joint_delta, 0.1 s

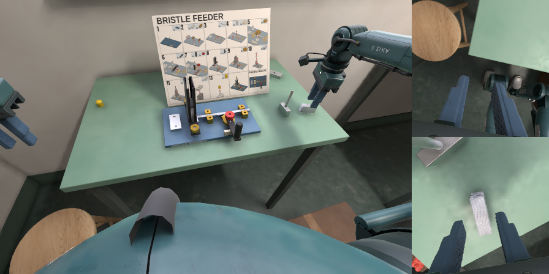R joints 93 58 -106 60 -82 80 -68, 525 -498 852, 0 0 -100, 93 -36 0, 37. L joints 130 63 -123 114 -73 87 45, 400 301 983, 0 0 -100, 0 -100 0, 29. Torso joints 334. Base. Head -12 50. Camera 105 -16 1258, 63 -13 -77, -21 -98 0

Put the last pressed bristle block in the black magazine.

R487495500492502488496500 L500499500500500500500500 B500500500
